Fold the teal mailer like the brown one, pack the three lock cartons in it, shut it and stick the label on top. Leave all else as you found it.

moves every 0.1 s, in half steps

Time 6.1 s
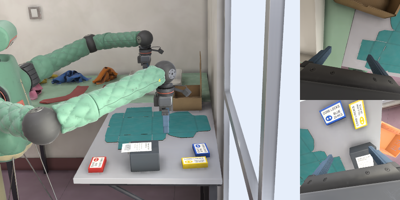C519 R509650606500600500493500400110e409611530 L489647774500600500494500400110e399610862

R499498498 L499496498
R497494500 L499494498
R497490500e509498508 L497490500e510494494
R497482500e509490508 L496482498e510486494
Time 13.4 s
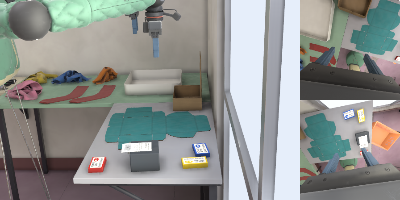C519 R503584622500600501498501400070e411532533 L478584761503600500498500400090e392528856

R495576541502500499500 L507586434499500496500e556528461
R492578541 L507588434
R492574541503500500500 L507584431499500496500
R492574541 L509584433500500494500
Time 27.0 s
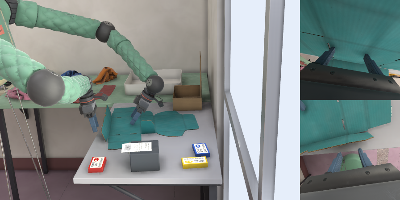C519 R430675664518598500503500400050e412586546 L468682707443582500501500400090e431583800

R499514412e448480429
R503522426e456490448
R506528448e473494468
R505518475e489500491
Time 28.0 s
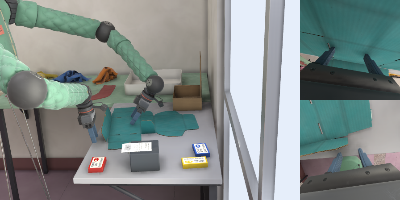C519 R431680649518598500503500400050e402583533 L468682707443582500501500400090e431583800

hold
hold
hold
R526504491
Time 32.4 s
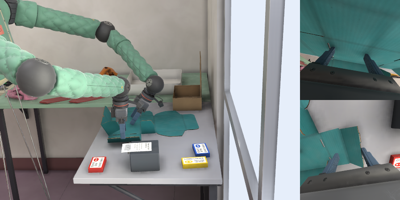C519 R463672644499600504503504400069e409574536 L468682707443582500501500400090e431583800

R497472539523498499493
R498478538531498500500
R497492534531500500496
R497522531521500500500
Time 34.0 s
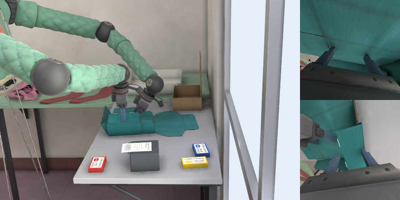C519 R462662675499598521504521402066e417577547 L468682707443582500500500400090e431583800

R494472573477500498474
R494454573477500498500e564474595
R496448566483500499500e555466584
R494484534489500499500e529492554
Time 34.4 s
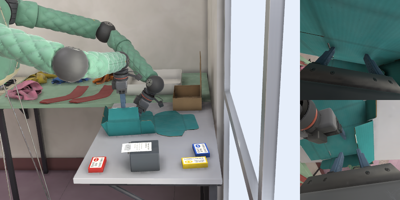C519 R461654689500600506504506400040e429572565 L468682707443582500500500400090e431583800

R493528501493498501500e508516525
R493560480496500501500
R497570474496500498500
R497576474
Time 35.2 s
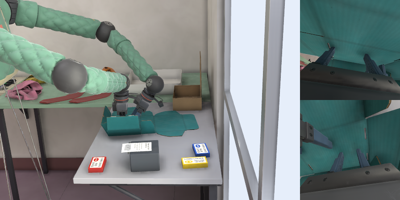C519 R460680681500600500504500400040e427583567 L468682707443582500500500400090e431583800

R499532496
R500522500
R498522501
hold
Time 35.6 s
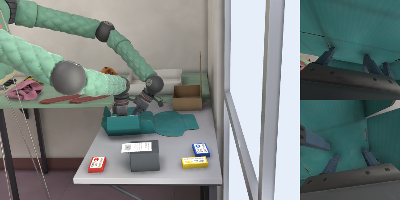C519 R460683681501600500504500400070e426584567 L468682707444583500500500400090e431583800

R498522501
hold
hold
L485496513500500503460
L484466527e495480525
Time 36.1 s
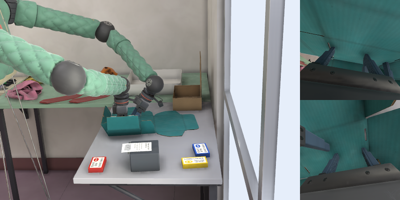C519 R460683681500600500504500400070e427585567 L467682708443582500500500400090e431583801

L488430539500500500500e494460542
L489410540499500496500e490450550
L467420548500500484500
L443442553501498473500
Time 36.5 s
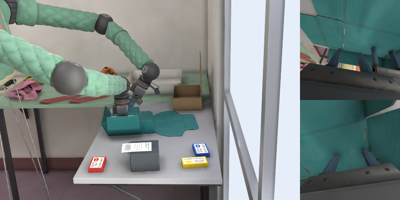C519 R460683681500600500504500400070e426585567 L465668715445584500501500400050e427573814

L422466553501498467500
L411488549500498466500
L410498545500498466500e438480581
L407500545500498466500e435482575
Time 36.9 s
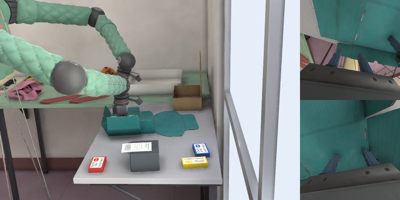C519 R460683681500600500504500400070e426585567 L445663728471596500502500400050e413566836

L408502543501500467500
L411512544503498466500
L433540535502498465500
L461566525500498466500
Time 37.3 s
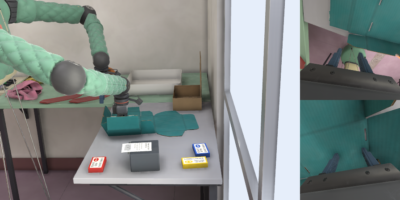C519 R460683681500600500504500400070e426585567 L428666737496600500503500400050e398566849

L488576510500498466500e481542505
L507570505501498467500
L536544512502500480500
L557522525
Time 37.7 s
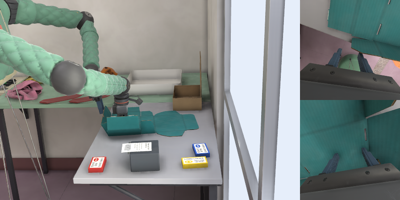C519 R460683681500600500504500400070e426585567 L428680739516599501504500400050e395574850

L571506522e512488495
L572500508e526488484
L577496482e543496467
L572496455e557506449
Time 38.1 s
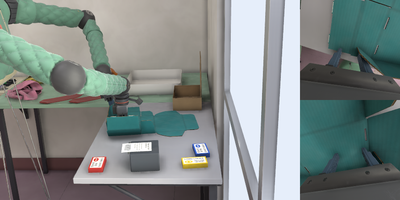C519 R460683681500600500504500400070e426585567 L445682741517599501504500400050e399572847

L553496432500500503500e564516436
L528498419500500506500e564516433
L500498422499500511500
L479496431500500516500
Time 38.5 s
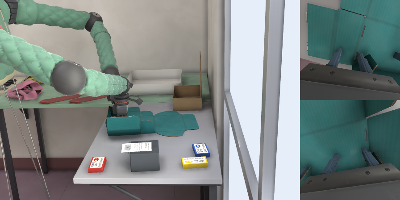C519 R460683681500600500504500400070e427585567 L452682726512599500504500400049e411574835

L465498449500500518500
L466498469500500518500
L498492513498500513500
L535486557495500504500e479476534
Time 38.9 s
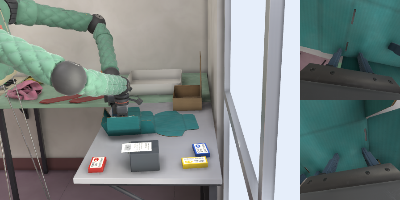C519 R460683681500600500504500400070e427585567 L448681720501600500504500400050e414576831

L540482591494500500500e460468555
L531482605494500500520e449466564
L521488603
L519494594497500500500
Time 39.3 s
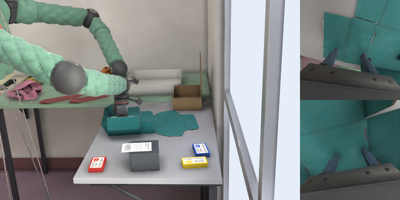C519 R460683681500600500504500400070e426585567 L454678738501600496504496400068e403569844

L516498575497500500500
L512500555497500500500
L506500529
hold
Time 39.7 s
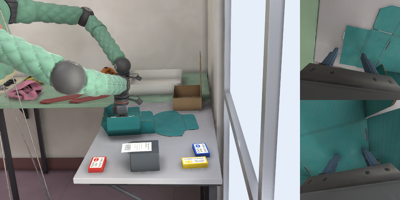C519 R460683681500600500504500400070e426585567 L458678753501600494504494400070e396567851

L499498498
hold
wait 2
L497496497
hold
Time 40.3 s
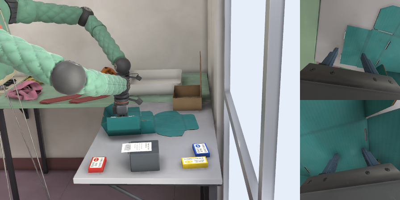C519 R460683681500600500504500400070e426585567 L458678753501600494504494400070e396567851

hold
hold
L503512500
L506524500e516512484
L505526496e516514484
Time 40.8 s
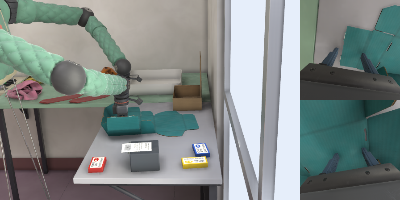C519 R460683681500600500504500400070e426585567 L458681753501600494504494400070e397568850

L502518490e516512484
L499508483e517510483
L501500476
L500494479
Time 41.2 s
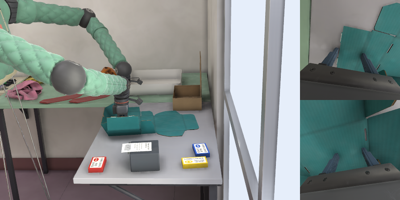C519 R460683681500600500504500400070e426585567 L459683751500600495504495400070e399569848

L500490487
L499484490
L499480490
L498476488
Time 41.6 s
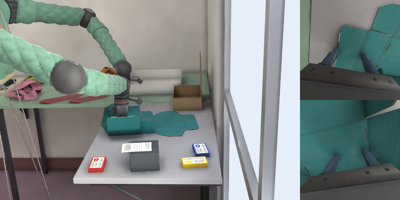C519 R460683681500600500504500400070e426585567 L459681750500600495504495400072e399568848

L498476486
L499474483
L499472480
L499468474
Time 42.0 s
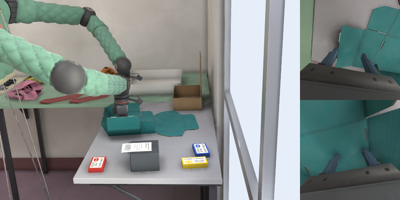C519 R460683681500600500504500400070e426585567 L459676749501600496504496400072e399567848

L500468469494502500494e512492493
L500470466486502499500e504492499
L500472466477500498490
L500476463472500498500
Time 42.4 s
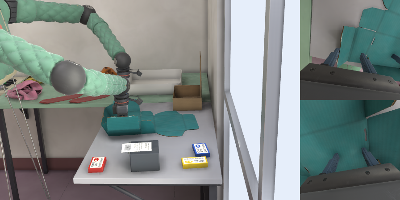C519 R460683681500600500504500400070e426585567 L459670745501600492504492400064e399564849

L500490466470500499496
L501522470479500500500
L501556476
L499580474
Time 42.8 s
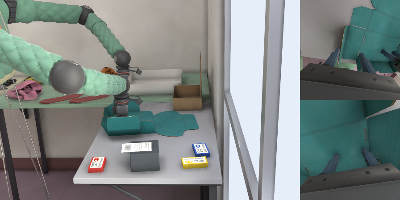C519 R460683681501600500504500400070e426585568 L459666740501598480504480402061e398565850

L500594472
R503502500 L504500499498500501500e498502501
Le486466520
hold
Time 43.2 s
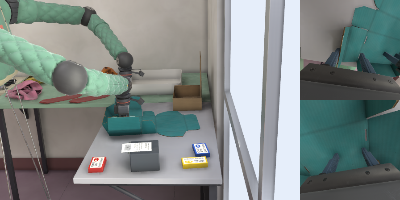C519 R462683681499600500504500400070e427584567 L462668740500598483504483402060e399566849

hold
hold
hold
hold
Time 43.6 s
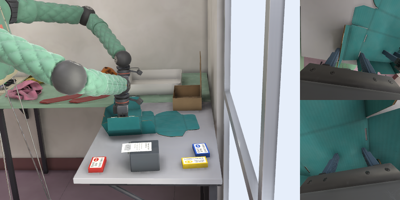C519 R461683681501600500504500400070e426584567 L460667740501598481504481402060e398565850

hold
R499512498 L498516491493502498500
R499520498 L496536483487504498500
R499522498 L497546481489502499500
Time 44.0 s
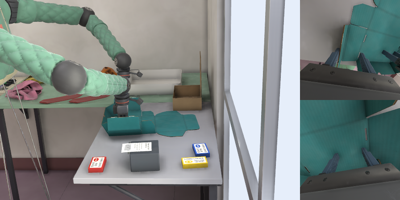C519 R461683681500600500504500400070e426584567 L460669739501598478503478402060e397568850

L500544482e518528477
L501526486e519512482
L501500486e514504488
L498478486
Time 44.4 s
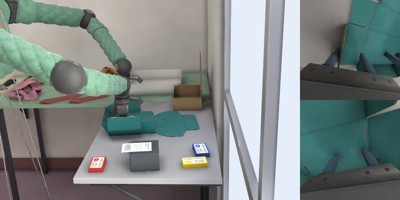C519 R461683681500600500504500400070e426585567 L460676736501597475503475403060e399570847

L499464480500502500505
L498458473
L499458467499500498500
L499460464
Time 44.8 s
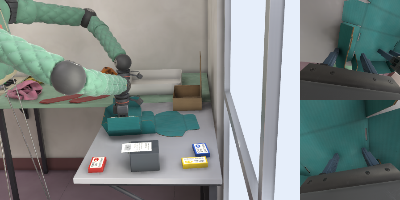C519 R461683681500600500504500400070e426585567 L460669732501597475502475403066e401568847

L499462464500500500504
L498454488503500500500
L503446516506500500500e501468507
L527448529507500499500
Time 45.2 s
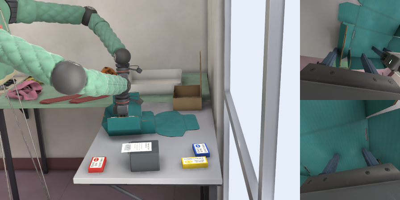C519 R461683681500600500504500400070e427585567 L460660730501597477503477403070e402564847

R499522498 L554460527507500499500
L576484519508500501500
L588506512508500501500e546502456
L583530503508500501500e551512446
